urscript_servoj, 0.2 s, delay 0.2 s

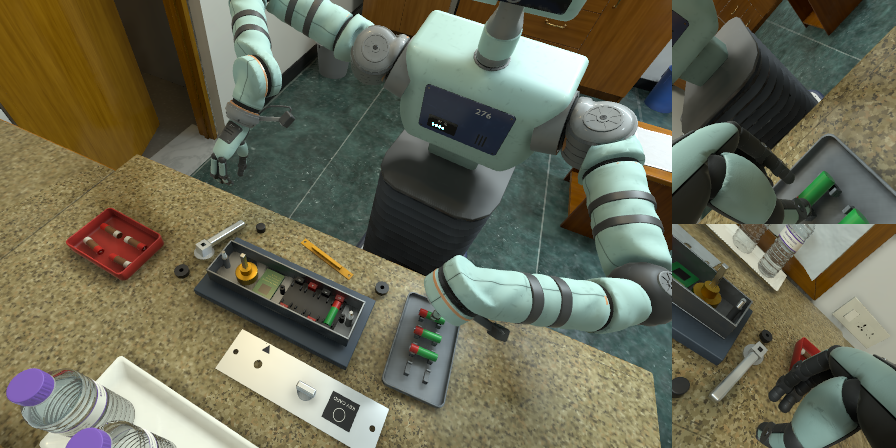R joints 67 110 -52 133 85 -67 86, 487 -351 111, 0 0 -100, 99 -15 0, 19, tips 13 24 104, 20 55 105, 6 55 105. L joints 86 47 -59 92 156 -132 -57, 492 125 50, 14 2 -99, 98 16 14, 9, tips 12 -24 104, 13 -55 106, 6 -36 62. Torso joints 118. Base. Camera 852 72 646, -56 -27 -79, -52 85 8
servoj([1.1701, 1.9175, -0.9014, 2.3171, 1.4847, -1.1671, 1.4941]) # right
rq_move(195) # right
set_thumb([0.013, 0.024, 0.104]) # right
set_index([0.020, 0.055, 0.105]) # right
set_middle([0.006, 0.055, 0.105]) # right
servoj([1.5026, 0.8220, -1.0220, 1.5992, 2.7270, -2.3082, -0.9895]) # left
rq_move(227) # left
set_thumb([0.012, -0.024, 0.104]) # left
set_index([0.013, -0.055, 0.106]) # left
set_middle([0.006, -0.036, 0.062]) # left
set_torso([0.118])
set_base([0.000, 0.000, 0.0000])

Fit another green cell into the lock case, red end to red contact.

servoj([1.1701, 1.9179, -0.9015, 2.3173, 1.4845, -1.1661, 1.4942]) # right
rq_move(196) # right
set_middle([0.006, 0.056, 0.105]) # right
servoj([1.4485, 0.7999, -1.0102, 1.5846, 2.6592, -2.2948, -1.0233]) # left
rq_move(235) # left
set_thumb([0.012, -0.026, 0.104]) # left
set_index([0.013, -0.051, 0.106]) # left
set_middle([0.005, -0.037, 0.062]) # left
set_base([0.000, 0.000, 0.0002])
